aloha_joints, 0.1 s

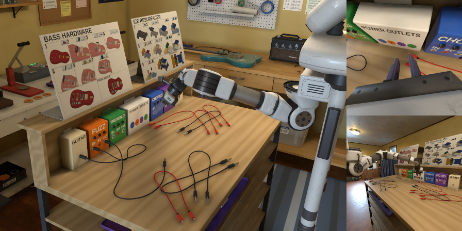R joints -34 109 104 96 112 72 -93, 888 -55 947, 57 24 -79, 40 -92 1, 25. Torso joints 621. Base. Camera 67 1304 1600, 43 -81 -39, -87 -48 3
[-0.601, 1.902, 1.823, 1.681, 1.952, 1.249, -1.616, 0.23, 0.621, 0.000, 0.000, 0.000]

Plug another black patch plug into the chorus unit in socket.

[-0.476, 1.857, 1.860, 1.607, 1.975, 1.307, -1.709, 0.23, 0.621, 0.000, 0.000, 0.000]
